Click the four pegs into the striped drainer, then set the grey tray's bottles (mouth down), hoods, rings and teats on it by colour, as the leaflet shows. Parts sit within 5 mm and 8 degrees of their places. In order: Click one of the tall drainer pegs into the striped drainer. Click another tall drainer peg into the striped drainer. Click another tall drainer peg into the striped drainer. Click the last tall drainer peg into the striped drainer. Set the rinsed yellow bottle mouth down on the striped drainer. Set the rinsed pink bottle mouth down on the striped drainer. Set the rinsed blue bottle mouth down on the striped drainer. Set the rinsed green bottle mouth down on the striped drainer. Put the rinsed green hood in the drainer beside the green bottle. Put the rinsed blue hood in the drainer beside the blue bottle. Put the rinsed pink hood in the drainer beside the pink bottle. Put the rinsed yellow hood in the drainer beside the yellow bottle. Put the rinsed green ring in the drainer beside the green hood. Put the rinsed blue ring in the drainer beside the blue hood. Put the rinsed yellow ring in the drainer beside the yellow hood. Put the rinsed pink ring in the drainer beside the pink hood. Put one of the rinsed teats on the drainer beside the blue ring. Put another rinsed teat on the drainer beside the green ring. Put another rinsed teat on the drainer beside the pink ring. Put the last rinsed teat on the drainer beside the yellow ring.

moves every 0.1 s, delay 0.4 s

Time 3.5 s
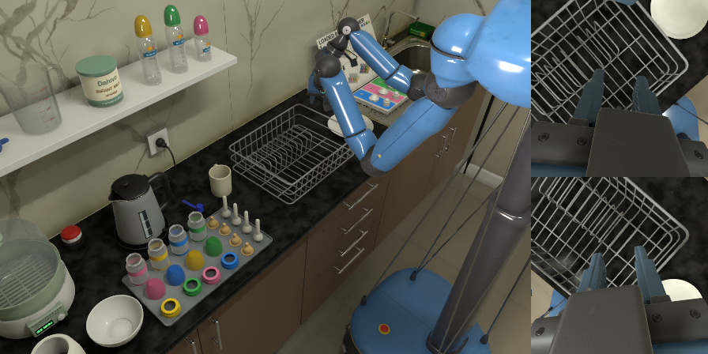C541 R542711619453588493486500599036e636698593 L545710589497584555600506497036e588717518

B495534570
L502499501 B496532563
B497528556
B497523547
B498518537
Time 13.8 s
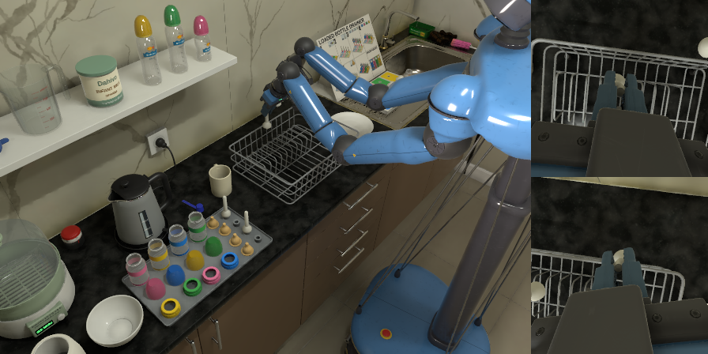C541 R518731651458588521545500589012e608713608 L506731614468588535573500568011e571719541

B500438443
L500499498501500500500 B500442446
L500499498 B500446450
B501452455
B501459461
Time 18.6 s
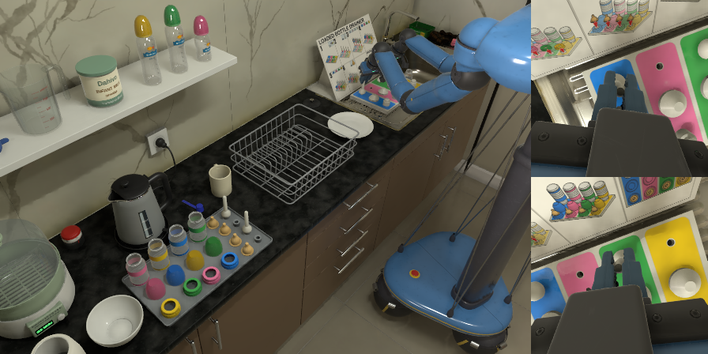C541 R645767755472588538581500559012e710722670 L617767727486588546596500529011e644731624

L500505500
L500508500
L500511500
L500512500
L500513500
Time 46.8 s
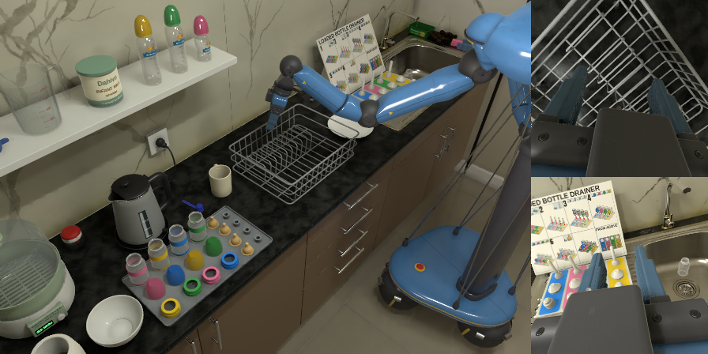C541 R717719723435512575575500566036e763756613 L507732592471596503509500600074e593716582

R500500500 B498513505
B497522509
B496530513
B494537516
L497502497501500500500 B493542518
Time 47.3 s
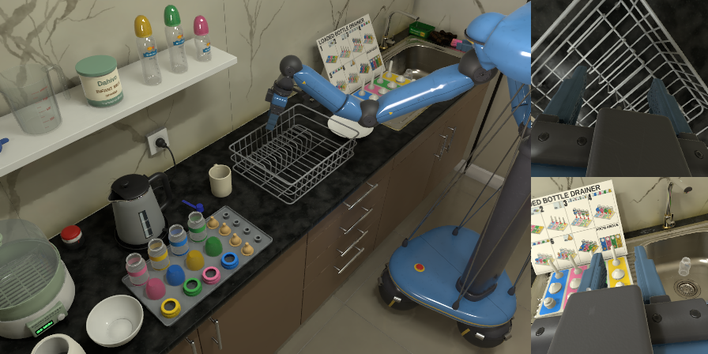C541 R716719722434512575575501566036e763756612 L506731591471596502509500600074e592716581

B493545519
B493546520
R501500500 B493546520
B493544519
B494540517
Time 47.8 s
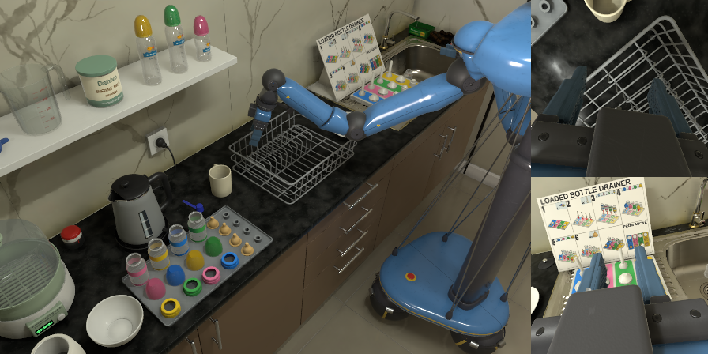C541 R692719709430512571571500570036e747756603 L490732566471596501503500600074e579716563

B495534515
B496526511
B497518508
B499509504
B501506503
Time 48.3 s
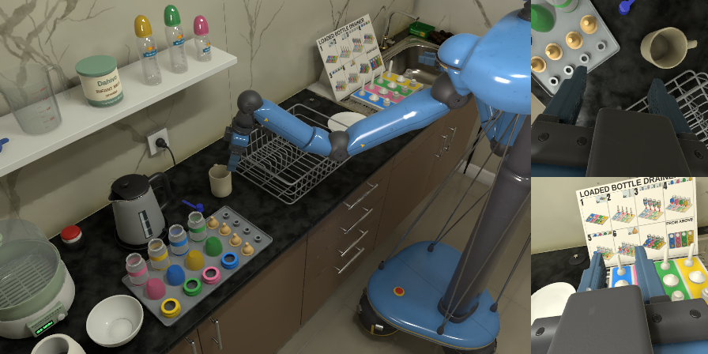C541 R665719691426512566566500575036e727756589 L473732534471596499496499600074e561716537

B503512505
B505524509
B506535513
B508544518
B509550521
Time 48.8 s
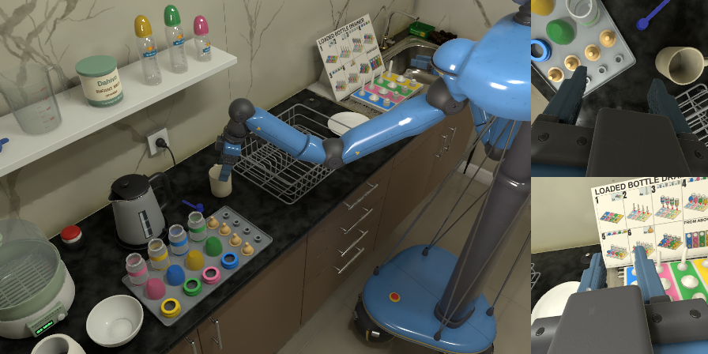C541 R656719685424512564564500576036e719756584 L469731524470595498494500600074e555716527

B510554522
B509554521
B509551520
B508546519
B508539517
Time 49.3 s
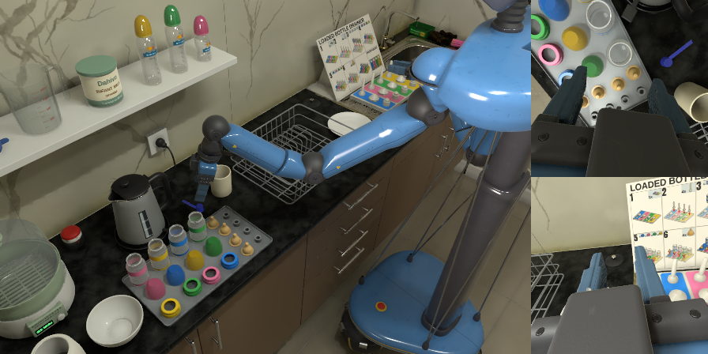C541 R627719672420512559559500580036e699756576 L450732499471596497487500599074e539716510

B506530512
B504518507
B501507503
hold
hold
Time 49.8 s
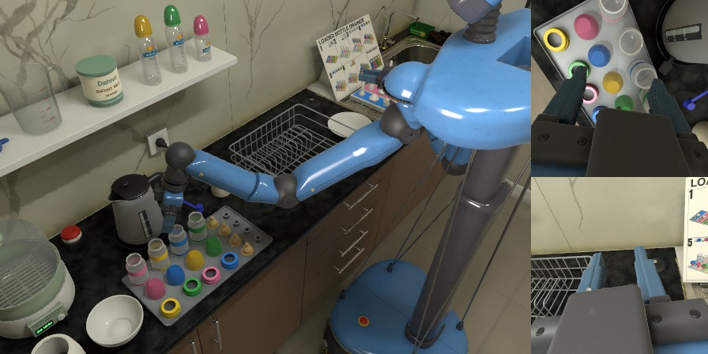C541 R596719655416512553554500584036e673756564 L431733470471596495480499598074e518716486

hold
hold
hold
hold
hold
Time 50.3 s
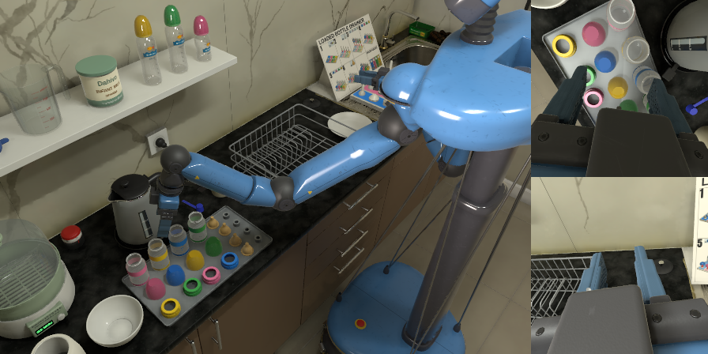C541 R594719653416512553553500585036e669756561 L431731467471595494480500598074e515716481

hold
hold
R500500500 L500501500
R499505499e500505500 L499506499e500505500
R499513499e500514500 L499514499e500513500
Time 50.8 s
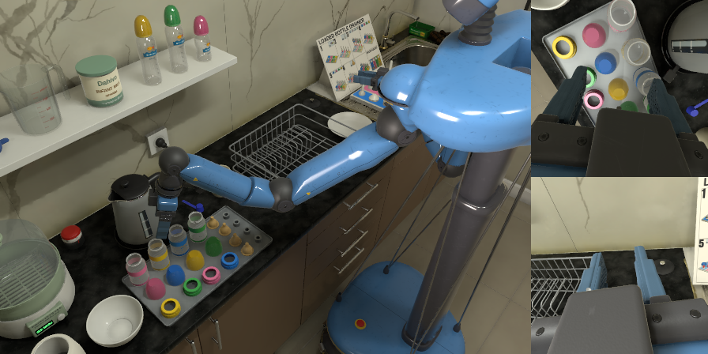C541 R592719653416512553553500585036e669756561 L430732467471596494480500598074e515716481

R500521500e500520499 L500520500e500520500
R501525501e501521498 L501524501e501523500
R501525501e501520497 L501524501e502523500
R500522500e501520499 L500522500e501521500
R500519499e500520500 L500520499e500520500
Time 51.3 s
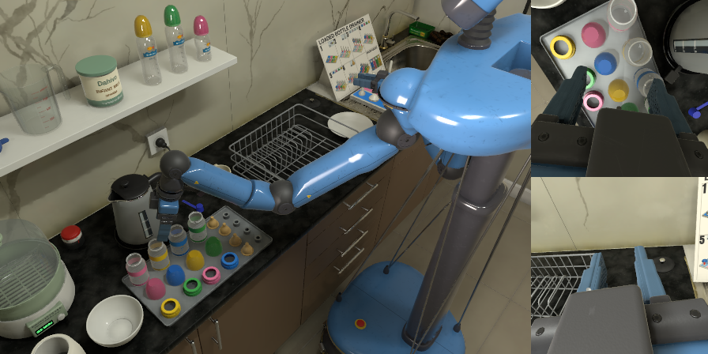C541 R592723653416512553553500585036e669759561 L430736466471596494480500598074e515719481

R500519499e500520500 L500519500e500520500
R500516500e499520503 L500515500e499518500
R500509501e498516505 L500508500e498512500
hold
R501499500
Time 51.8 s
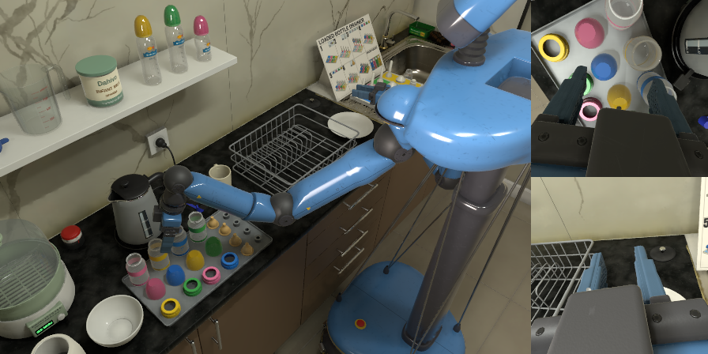C541 R593736653416512553553500585036e669770560 L430749467471596494480500598074e516731482

hold
hold
L497499506
L493498512
L489500518
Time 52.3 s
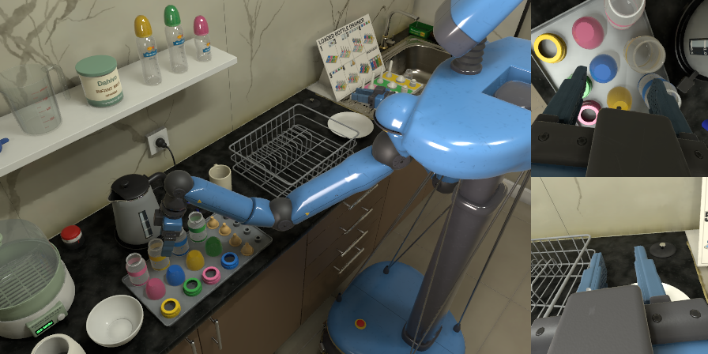C541 R593739653416512553553500585036e669776561 L430752467471596494480500598074e515736481

L486504519
L488509514
L492511506
L496507502
hold
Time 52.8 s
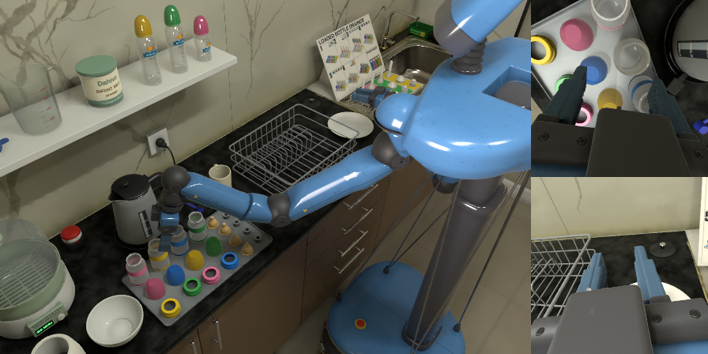C541 R593739653416512553553500585036e669776561 L426752472471596494480500598074e513734484

L501500500
hold
L500501500
L497507499
L495515499
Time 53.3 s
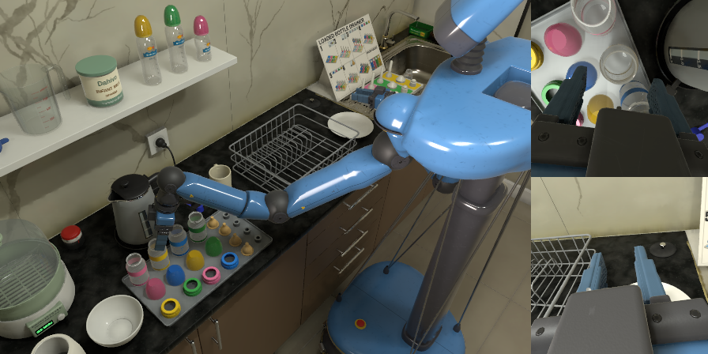C541 R593739653416512553553500585036e669776561 L423756475471596494480500598074e512733486

L494522498
L493525498
R500500500 L493522499
L495517499
L497511499
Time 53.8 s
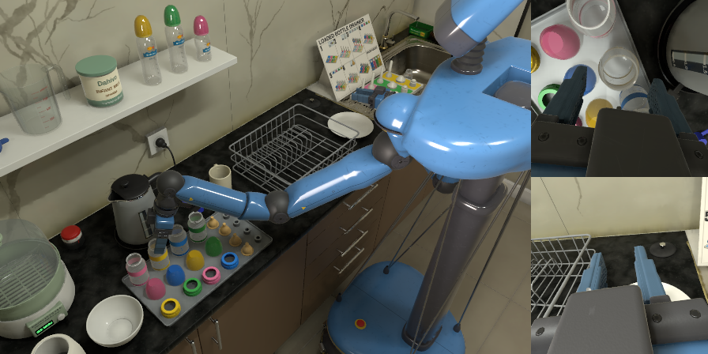C541 R593739653416512553553500585036e669776561 L422760475471596494480500598074e512733486

L498507500
hold
L500500500
L500500500500500500470
hold
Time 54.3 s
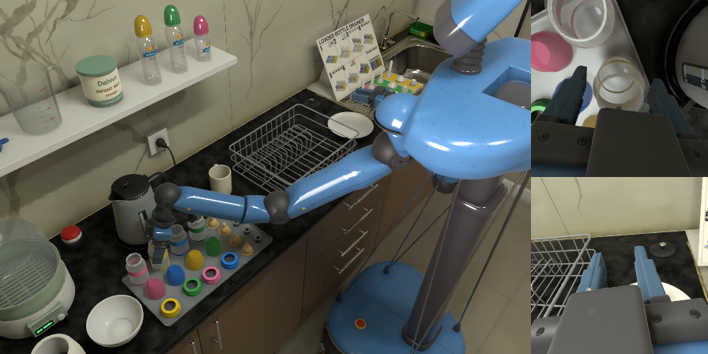C541 R593739653416512553553500585036e669776561 L419770474471596494480500598074e513733486

L500499500
hold
hold
hold
hold
hold
